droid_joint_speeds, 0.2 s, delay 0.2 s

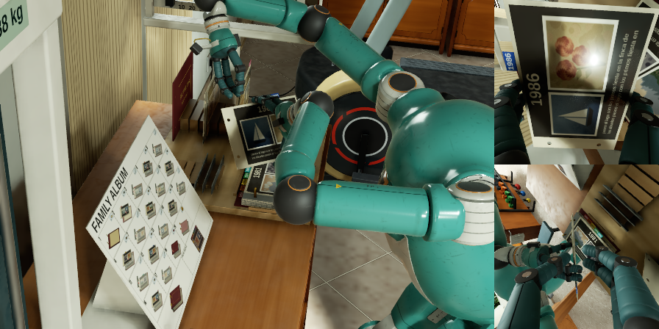R joints 108 90 -63 79 140 -108 94, 463 -320 240, -25 57 -78, 34 -70 -62, 17, tips 0 -18 145, 12 16 146, -12 17 147. L joints 115 18 -66 107 53 -66 51, 387 -273 150, 32 -70 -64, -22 61 -76, 126, tips 0 83 140, 12 -81 142, -12 -82 142. Torso joints 394. Base. Camera 691 1389 1104, -13 -84 -53, -99 12 5

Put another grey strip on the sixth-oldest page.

[-0.03, -0.20, -0.01, -0.06, -0.52, -0.01, -0.60, 0.95, 0.000, 0.006, -0.002, 0.000, -0.005, -0.002, 0.000, 0.000, 0.000, 0.13, -0.17, 0.07, -0.18, 0.31, -0.40, 0.33, 0.00, 0.000, 0.000, 0.000, 0.000, 0.000, 0.000, 0.000, 0.000, 0.000, 0.000, 0.000, 0.000, 0.00]
